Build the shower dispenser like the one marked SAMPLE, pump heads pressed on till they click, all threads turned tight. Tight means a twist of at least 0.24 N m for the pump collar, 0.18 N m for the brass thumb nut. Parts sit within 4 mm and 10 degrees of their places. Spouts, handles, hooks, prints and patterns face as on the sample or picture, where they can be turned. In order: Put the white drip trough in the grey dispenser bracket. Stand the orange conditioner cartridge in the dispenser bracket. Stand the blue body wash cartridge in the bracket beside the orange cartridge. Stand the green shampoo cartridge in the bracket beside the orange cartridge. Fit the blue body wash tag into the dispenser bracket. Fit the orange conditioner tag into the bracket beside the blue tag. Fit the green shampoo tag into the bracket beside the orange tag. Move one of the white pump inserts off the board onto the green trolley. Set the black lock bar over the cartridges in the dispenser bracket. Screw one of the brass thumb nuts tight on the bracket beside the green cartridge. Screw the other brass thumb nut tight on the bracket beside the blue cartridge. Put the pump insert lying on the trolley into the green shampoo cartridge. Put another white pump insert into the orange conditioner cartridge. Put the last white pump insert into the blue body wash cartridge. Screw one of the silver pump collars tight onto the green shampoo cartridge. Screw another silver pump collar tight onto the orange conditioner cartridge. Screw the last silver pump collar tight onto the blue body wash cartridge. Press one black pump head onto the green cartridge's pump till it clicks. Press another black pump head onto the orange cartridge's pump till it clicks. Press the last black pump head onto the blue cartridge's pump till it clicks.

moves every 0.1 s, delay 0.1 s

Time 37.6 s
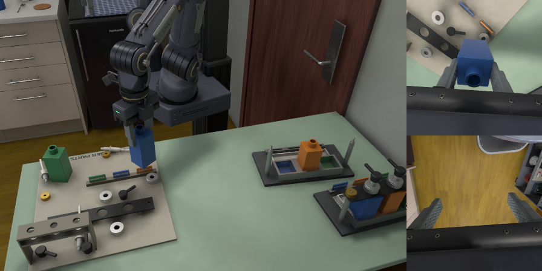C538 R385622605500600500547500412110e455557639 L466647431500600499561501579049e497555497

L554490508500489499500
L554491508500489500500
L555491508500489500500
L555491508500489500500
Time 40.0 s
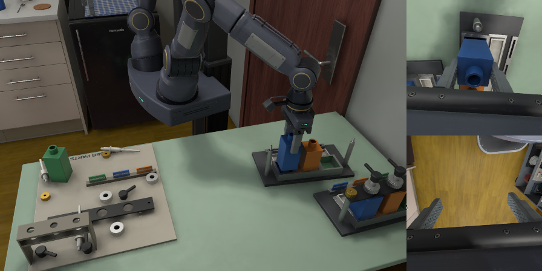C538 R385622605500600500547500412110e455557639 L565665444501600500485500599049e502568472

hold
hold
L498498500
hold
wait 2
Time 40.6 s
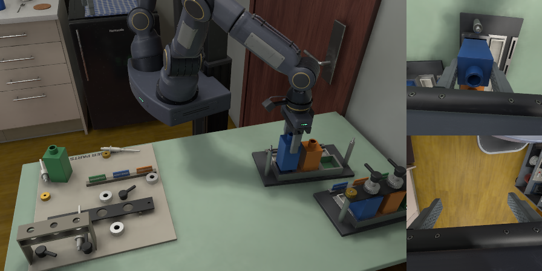C538 R385622605500600500547500412110e455557639 L564664444501600500485500599049e501568472

L500500501
L500502501500499501500
L500504501
L500505501
L499505501
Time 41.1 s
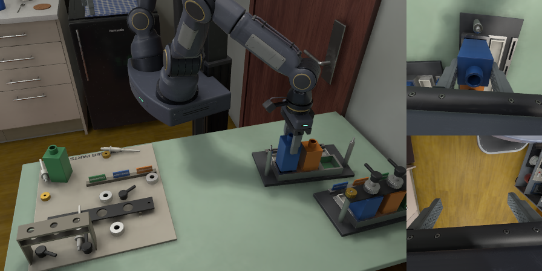C538 R385622605500600500547500412110e455557639 L565666444500600500484500599049e502569471

L499504501
L499504501
L499505501
L499505501
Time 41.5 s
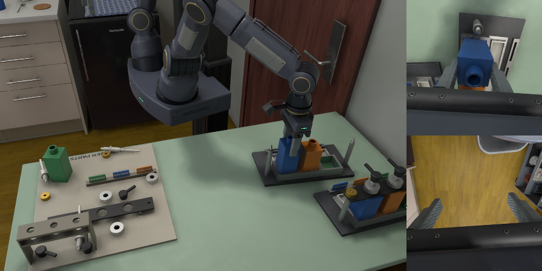C538 R385622605500600500547500412110e455557639 L565668444500600500484500599049e502570470

L499504501
L499504500
L499504500
L499505500
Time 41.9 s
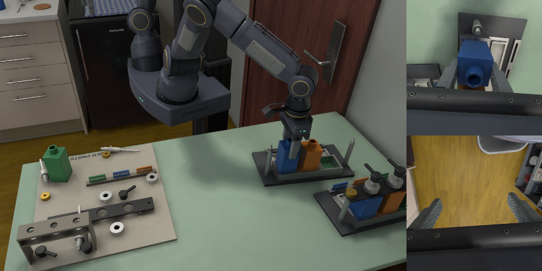C538 R385622605500600500547500412110e455557639 L565671444500600500484500599049e503571469

L499504501
L499504501
L499504501
L499504501
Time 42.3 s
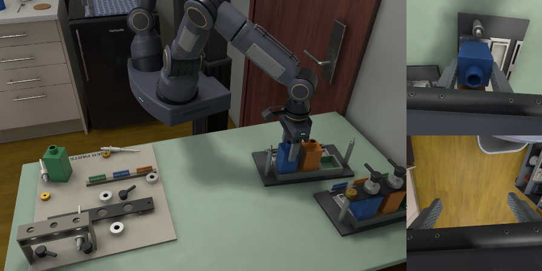C538 R385621605500600500547500412110e455557639 L565673444500600500484500599049e503571468

hold
L500499501
hold
hold
hold
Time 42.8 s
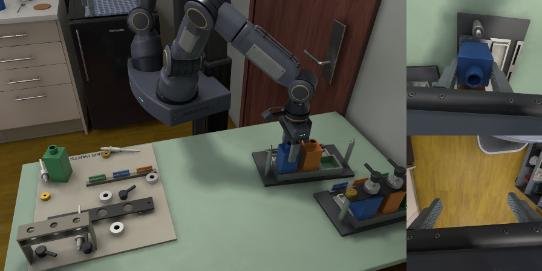C538 R385622605500600500547500412110e455557639 L565673444500600500484500599049e503572468

hold
hold
L499499501500500500511
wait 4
L500500500
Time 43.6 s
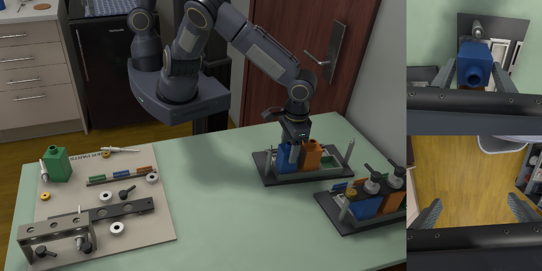C538 R385622605500600500547500412110e455557639 L564673445500600500484500599060e503572468

L500498500
L500489501
L499478501
L491469500500501500500
L481465499500503500510
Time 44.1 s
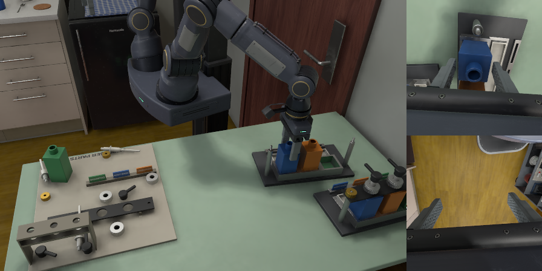C538 R385621605500600500547500412110e455557639 L564667444500600500484500599060e501568472

L466473499500508500500
L453486499501513500500
L446495499502516500500
L444497498502517501500
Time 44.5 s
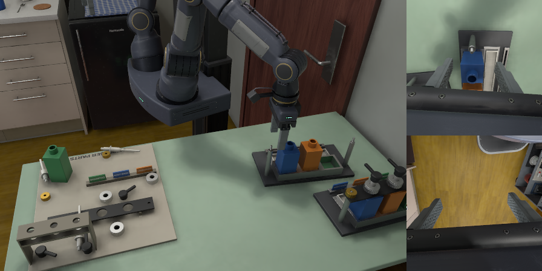C538 R385622605500600500547500412110e455557639 L552658444500600500495500600070e497560483

L445498498502517501500
L445499498503517501500
L444499498503517501500
L444499498502517501500
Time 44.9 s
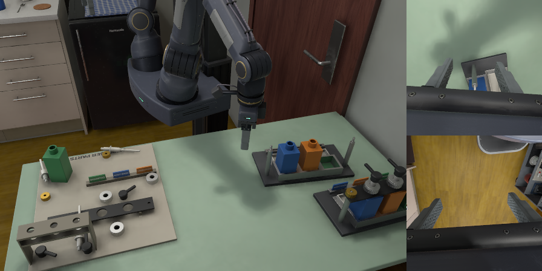C538 R385622605500600500547500412110e455557639 L529658443500600504520496598070e497554497

L444499499502517501500
L444500499502517502500
L445500498502516502500
L446499498502516502500
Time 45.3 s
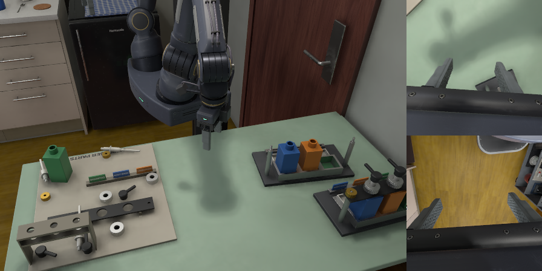C538 R385622605500600500547500412110e455557639 L502658442500600507546494589070e499554501

L444499498502517502500
L446499498502516502500
L445500498502516502500
L444500498502517502500
